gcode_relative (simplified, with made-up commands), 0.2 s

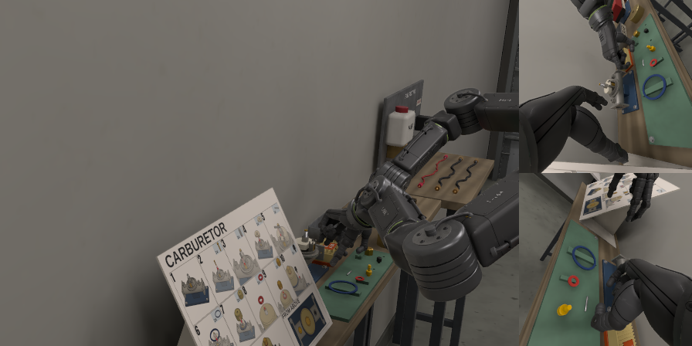R 502 -60 48, 12 1 -99, 47 88 7, 18, tips 13 18 91, 14 62 92, 5 36 62, -8 34 56, -18 33 50. L 496 128 128, 44 13 -89, -52 84 -13, 76, tips 12 5 104, 20 -83 106, 5 -84 106, -8 -34 56, -17 -33 50. Base. Camera 95 1419 661, 39 -88 -27, -91 -42 5

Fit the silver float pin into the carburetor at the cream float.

T1 G91 G1 X-0.6 Y0.3 Z-6.0 A-0.9 B-0.9 C6.8 S18.4
